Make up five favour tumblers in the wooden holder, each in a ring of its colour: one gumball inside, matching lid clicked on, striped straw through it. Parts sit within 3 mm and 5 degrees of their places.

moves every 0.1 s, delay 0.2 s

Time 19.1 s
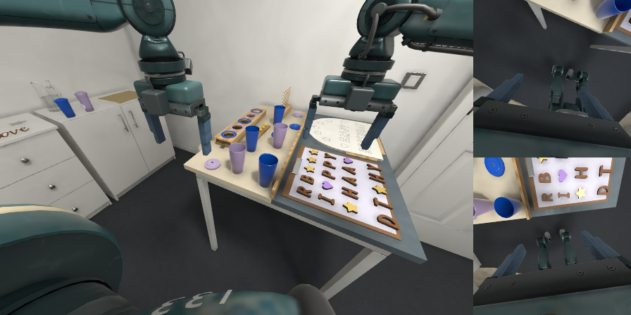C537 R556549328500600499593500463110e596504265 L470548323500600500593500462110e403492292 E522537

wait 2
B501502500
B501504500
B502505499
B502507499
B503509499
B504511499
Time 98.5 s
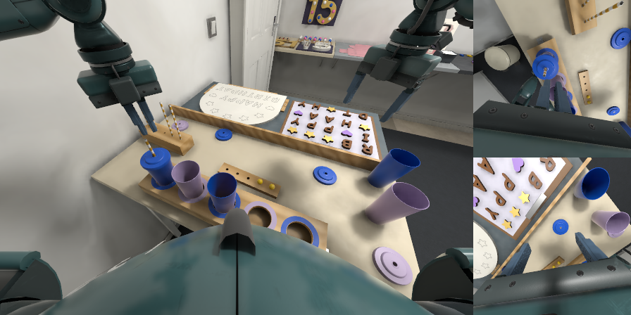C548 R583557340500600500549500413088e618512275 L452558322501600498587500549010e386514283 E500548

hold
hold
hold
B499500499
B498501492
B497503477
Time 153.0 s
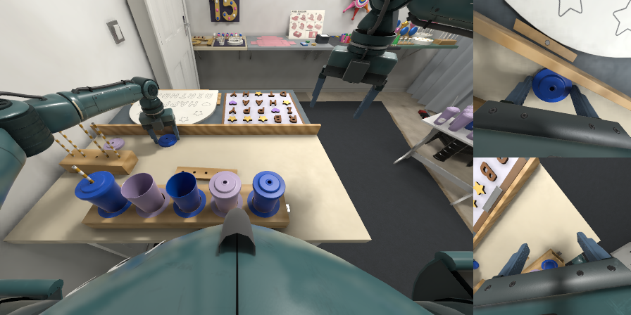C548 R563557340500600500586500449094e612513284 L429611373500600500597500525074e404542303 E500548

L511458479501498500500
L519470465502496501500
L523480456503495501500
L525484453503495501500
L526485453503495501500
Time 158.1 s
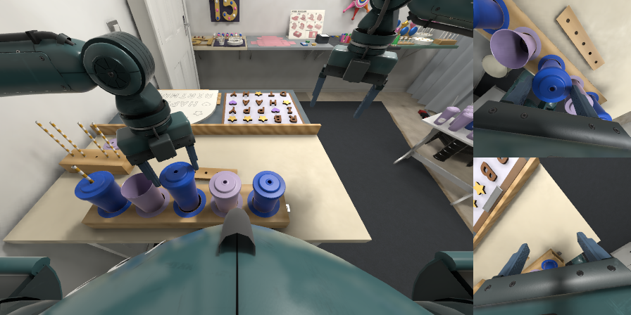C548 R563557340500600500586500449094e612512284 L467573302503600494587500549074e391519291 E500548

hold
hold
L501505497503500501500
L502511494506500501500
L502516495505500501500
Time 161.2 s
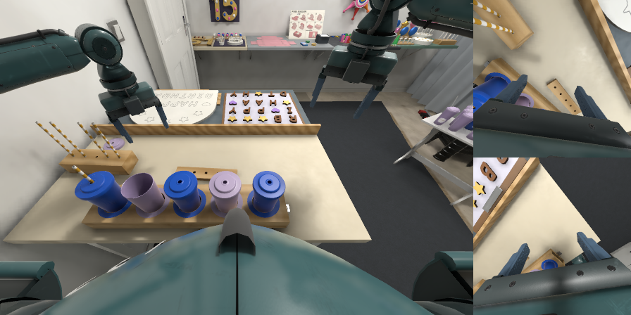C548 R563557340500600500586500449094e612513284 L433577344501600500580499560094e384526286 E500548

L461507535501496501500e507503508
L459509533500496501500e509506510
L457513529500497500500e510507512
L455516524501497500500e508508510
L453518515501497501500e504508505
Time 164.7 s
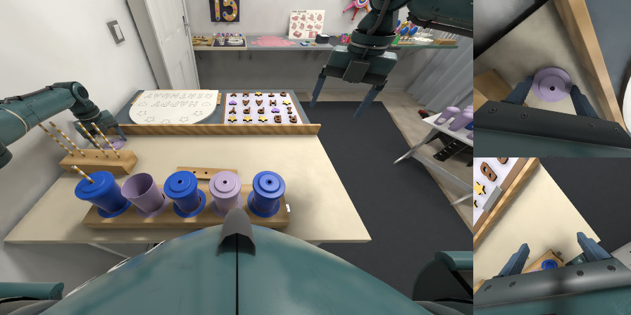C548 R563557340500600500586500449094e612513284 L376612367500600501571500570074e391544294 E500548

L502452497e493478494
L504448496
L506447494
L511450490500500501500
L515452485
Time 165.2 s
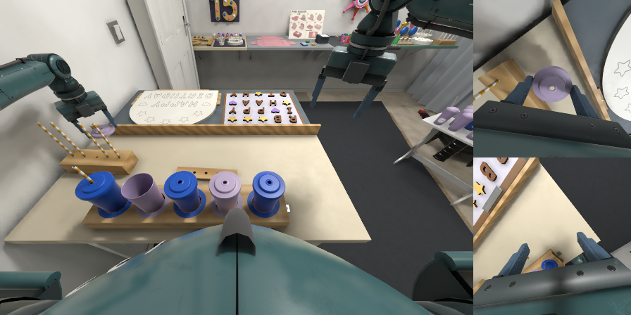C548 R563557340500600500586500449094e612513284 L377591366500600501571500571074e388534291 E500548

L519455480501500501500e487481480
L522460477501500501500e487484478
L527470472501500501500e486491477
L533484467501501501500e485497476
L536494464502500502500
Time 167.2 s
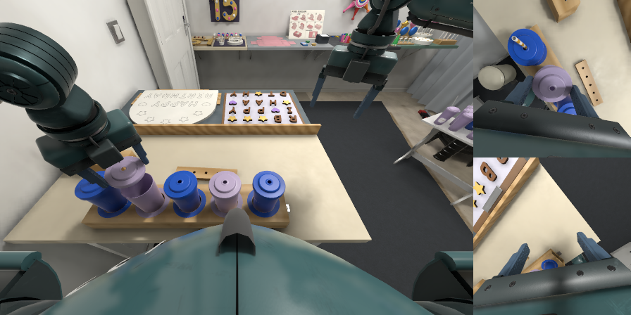C548 R563557340500600500586500449094e612512284 L441570301486598514571500570074e376520272 E500548

hold
hold
L504507496500500499490
L508514493
L506517495
L502515499
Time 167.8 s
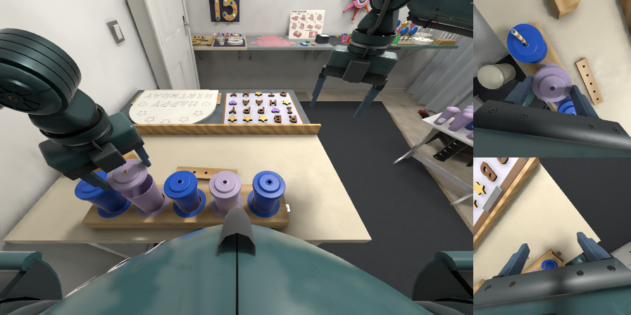C548 R563557340500600500586500449094e612512284 L442572300487598514571499570074e376521273 E500548

L499509501
L497504503
L498501503
L500500503499500499500
L501501502494499499500
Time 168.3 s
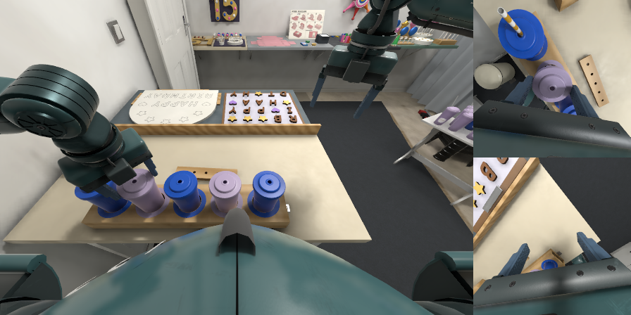C548 R563557340500600500586500449094e612512284 L443578299487598514571499570074e377523274 E500548

L500503500489499499500
L499502499491499499500
L498501498
L498501498500500496500
L499502499500501493500
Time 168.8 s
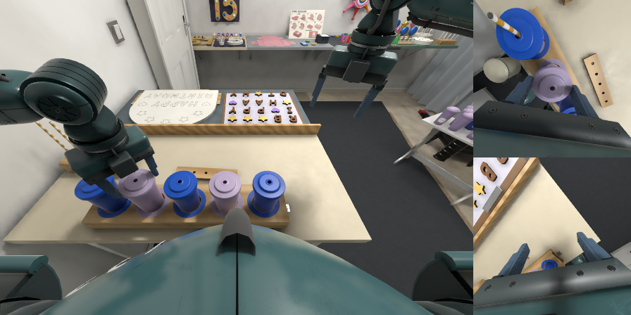C548 R563557340500600500586500449094e612512284 L443579300488599503570506571074e377524275 E500548

L500502500499500492500
L501503501499500493500
L502507500499500495500
L502511499
L501512499
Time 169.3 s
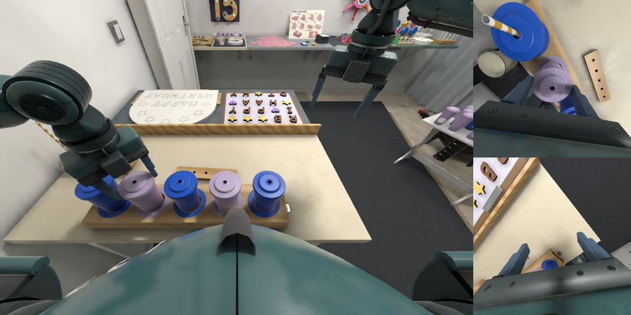C548 R563557340500600500586500449094e612512284 L443580299500600501571499570074e373527269 E500548

L501510499499501500500
L500504499e502497501
L500497500
L499491501498500499500
L498486502498500498500
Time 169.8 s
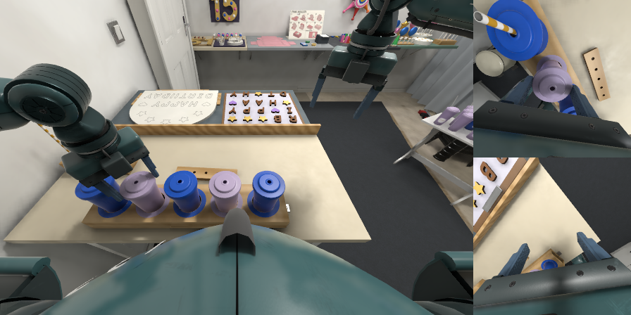C548 R563557340500600500586500449094e612513284 L443580299501600501571498570074e373527269 E500548

L497485503497500497500
L496487503497500497500
L498493502
L500497501
L500499500
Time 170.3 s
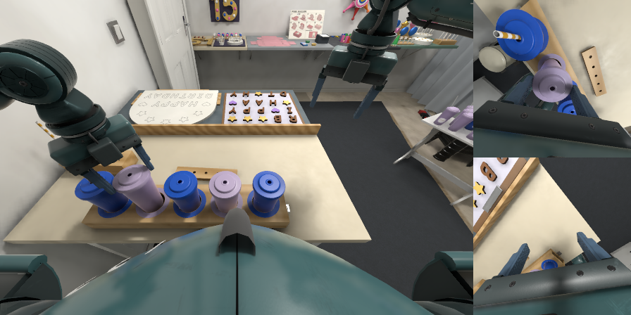C548 R563557340500600500586500449094e612513284 L442574300505600496571499570074e372526267 E500548

hold
hold
hold
hold
L502506498503500501500
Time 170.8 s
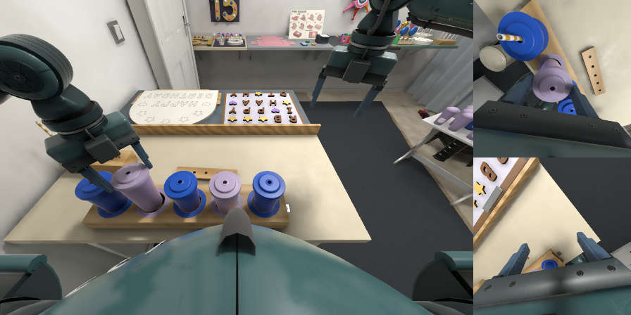C548 R563557340500600500586500449094e612513284 L442573301505600496571499570074e372526267 E500548

L504513496505500503500
L504516497504500502500
L502516499
L500510500
hold
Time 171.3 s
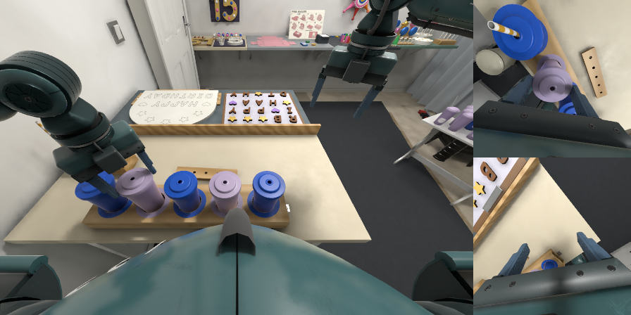C548 R563557340500600500586500449094e612513284 L443578300503600501571497570074e373527268 E500548

L500501500
hold
hold
hold
hold
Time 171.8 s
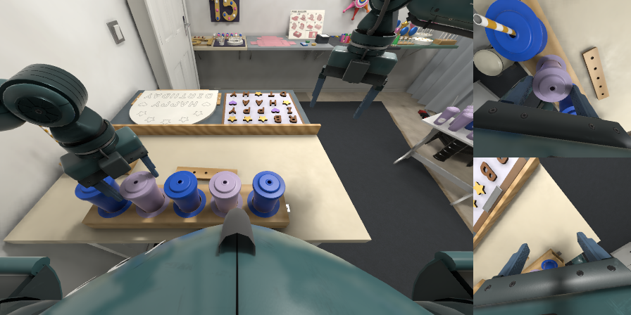C548 R563557340500600500586500449094e612513284 L443580300503600502571497570074e372528268 E500548

hold
L500501500500500500520
hold
hold
hold
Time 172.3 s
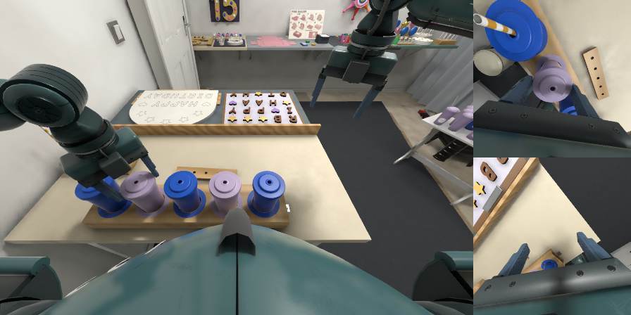C548 R563557340500600500586500449094e612513284 L443581299503600502571497570080e372528268 E500548

L500498500
L499486500
L499475500
L500481500
hold
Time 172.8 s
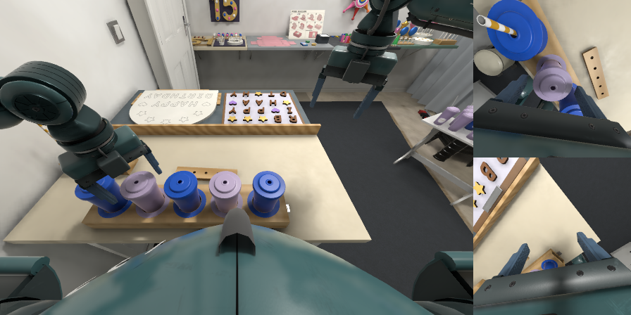C548 R563557340500600500586500449094e612513284 L443578299503600502571497570094e373527267 E500548

L500499500
L500500500
L499500502500500500460
L492497514500500500460
L484493527500500500460
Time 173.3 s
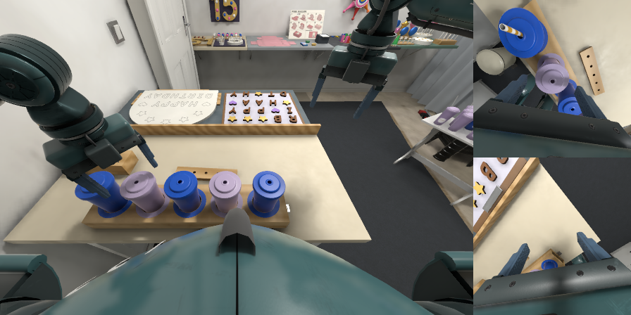C548 R563557340500600500586500449094e612513284 L443573300503600502571497570093e373526268 E500548

L475491535500500501460e499498498
L468490538500500501460
L462489535500500501460
L457489530
L454489527
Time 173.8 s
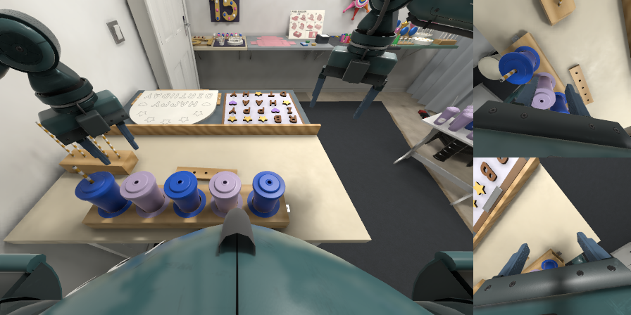C548 R563557340500600500586500449094e612513284 L430569316502600501571498570049e372526267 E500548

L453490524500500501500
L453490523
L452490522
L451492520e501496501
L450494519500500502500e502495502
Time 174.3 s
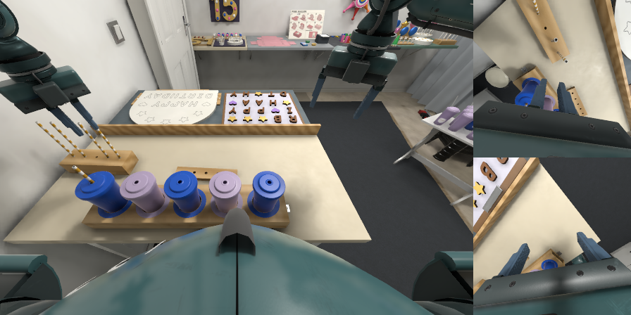C548 R563557340500600500586500449094e612513284 L405563330502600500571498570022e371527265 E500548

L449494518e503496506
L451494517e504496508
L458496514
L468497510
L482498506
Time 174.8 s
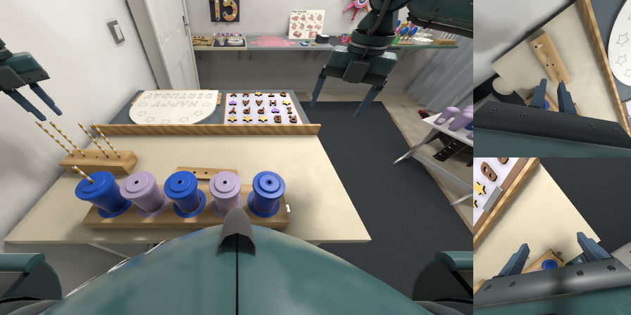C548 R563557340500600500586500449094e612513284 L378560340501600500571499570022e373525267 E500548

hold
hold
hold
hold
L502515499500500501496
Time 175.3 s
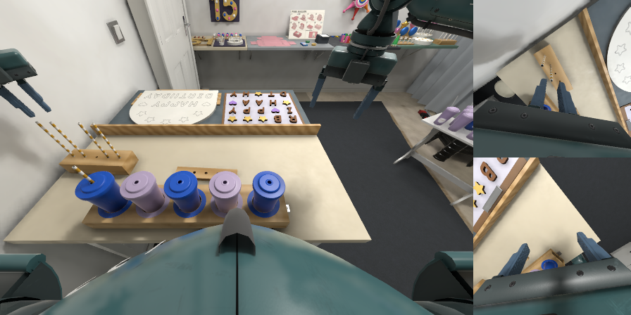C548 R563557340500600500586500449094e612513284 L371559342500600500571500570022e374525269 E500548

L503530498
L502531498
L501523499
L501512500
hold
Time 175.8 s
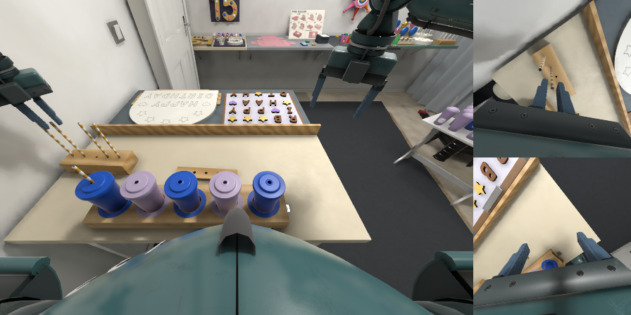C548 R563557340500600500586500449094e612513284 L372570341499600500571500570018e372528267 E500548

hold
hold
hold
L500500500500500500489
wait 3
L500491500
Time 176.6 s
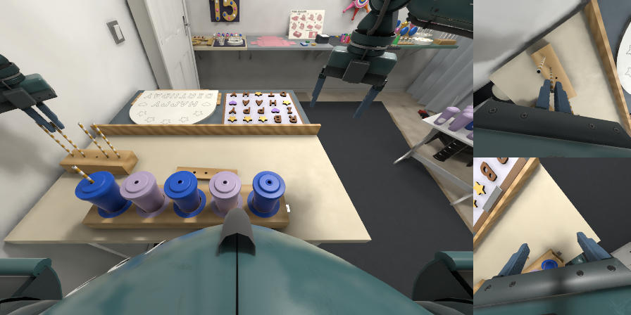C548 R563557340500600500586500449094e612513284 L372572341499600500571500570006e372529267 E500548

L500475501
L506464499
L515461495e503486501
L527466489e501487497
L538476483
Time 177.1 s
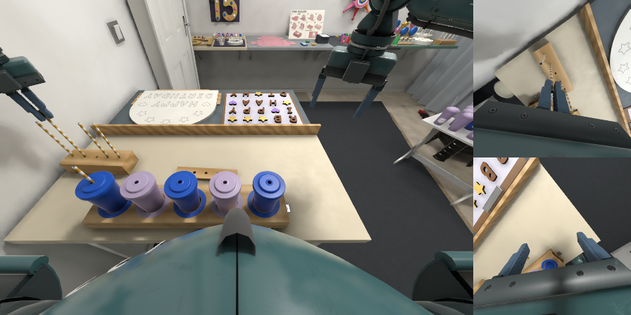C548 R563557340500600500586500449094e612513284 L374560341499600500571500570006e373527268 E500548

L545483479
L547485478
L548484479
L548484479499500499500
L548485479e505489505
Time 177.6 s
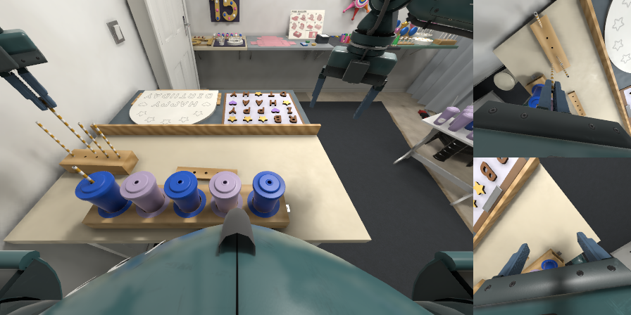C548 R563557340500600500586500449094e612513284 L396548331499600501571500570005e372523265 E500548

L547485479e507485506
L548484479e508484507
L548484479e511479508
L548486479e513478509
L548487479e515479511
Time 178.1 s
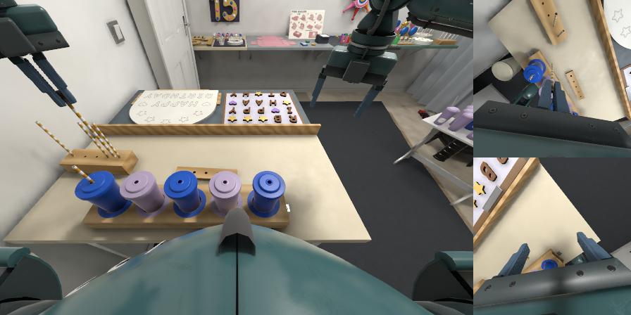C548 R563557340500600500586500449094e612513284 L422539319499600500571501570005e375516268 E500548

L549491479e517480513
L550496478e518480514
L550499478e521480515
L550501479e524480515
L545501481
